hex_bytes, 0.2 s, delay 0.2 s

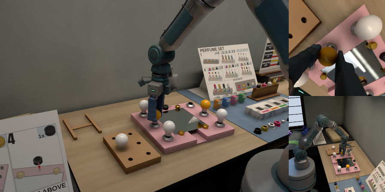R 70 438 843, 0 100 -1, 46 1 89, 41. Base. Camera 514, 1 39 92, 100 -4 0

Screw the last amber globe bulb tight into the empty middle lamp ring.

80080080080080080060A800800800
